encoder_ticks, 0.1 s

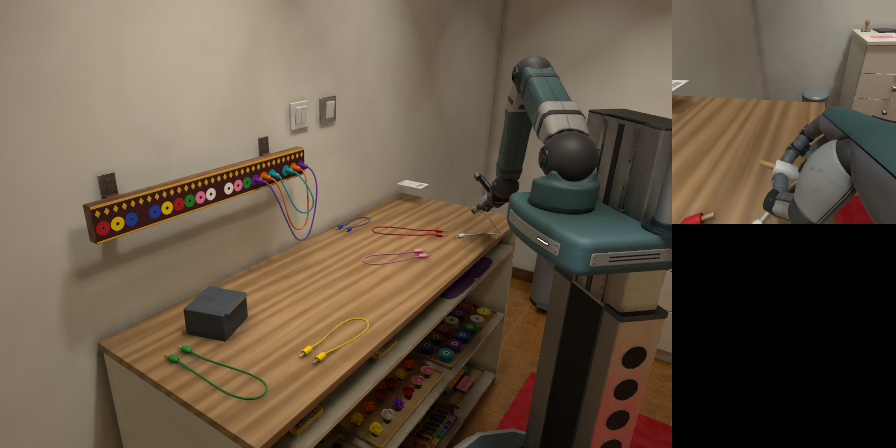R joints 101 58 110 -39 60, -18 -590 898, 43 -51 -74, -81 -58 -7, 3, tips 18 33 106, 18 59 108, 7 44 65. Torso joints 757. Base. Camera 710 968 1506, -13 -92 -37, -99 15 0
3198,2710,3301,1607,2726,3,18,33,106,18,59,108,7,44,65,757,0,0,2048

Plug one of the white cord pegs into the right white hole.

3199,2578,3351,1725,2808,0,19,41,102,20,49,103,7,45,64,757,0,0,2048
